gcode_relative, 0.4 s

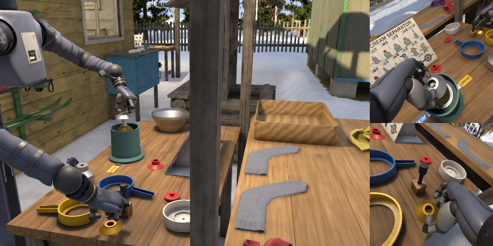R 460 -429 42, -10 29 -95, 94 33 0, 28, tips 16 17 106, 16 77 107, 6 43 74, -10 40 66, -22 39 59. L 434 142 212, -16 -26 -95, -84 54 -1, 18, tips 16 -24 107, 17 -69 109, 6 -45 63, -10 -43 56, -22 -42 51. Base. Camera 669 -1314 614, 3 96 -29, 100 -3 -1

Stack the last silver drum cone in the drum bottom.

T1 G91 G1 X2.6 Y1.3 Z-26.2
T2 G91 G1 X0.4 Y0.0 Z-27.1 A-0.8 B-0.5 C0.0 S2.8
